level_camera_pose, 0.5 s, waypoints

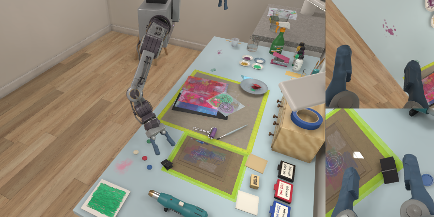R 8 748 619, 49 58 -66, -80 1 -59, 60. L 396 539 1641, 12 99 -7, 26 -10 -96, 72. Base. Camera 832, 0 66 75, 100 0 0
R502687405549558434420501441060 L599635660512599493526490404072 B500500500

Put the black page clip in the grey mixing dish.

R501688404548557433419500442060
